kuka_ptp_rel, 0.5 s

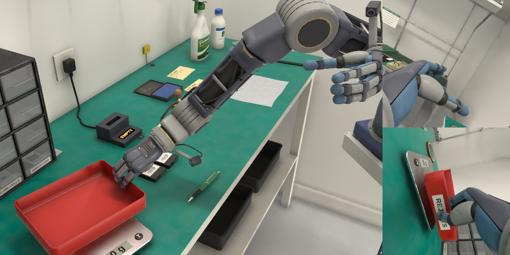R joints -1 58 -16 88 -46 -41 7, 899 -182 70, 55 -17 -82, 69 65 32, 0, tips 13 32 104, 17 44 105, 3 43 105, -11 43 102. L joints -19 -3 13 143 64 -74 44, 618 75 426, 99 -14 -8, -15 -97 -19, 81, tips 13 10 103, 18 -89 104, 3 -89 105, -11 -90 102. Torso joints 580. Camera 949 533 669, -23 -81 -54, -96 27 1

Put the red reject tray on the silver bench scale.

R: PTP_REL {A1 0.36, A2 2.53, A3 0.26, A4 -1.09, A5 0.26, A6 -1.01, A7 -1.03}
R: SET_ring({ring_x -0.8, ring_y 1.6, ring_z 0.5})
